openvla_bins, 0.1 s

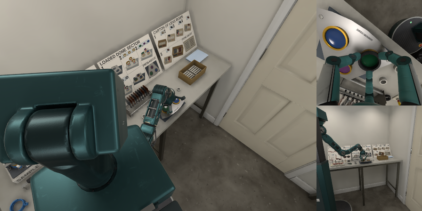R 51 14 1100, -2 56 83, -62 64 -45, 50, tips 0 -32 151, 29 17 151, -29 17 151. Base. Camera 965, 2 -57 -82

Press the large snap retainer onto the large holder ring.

128 126 126 128 128 128 61 128 128 128 128 128 128 128 128 128 128 128 128
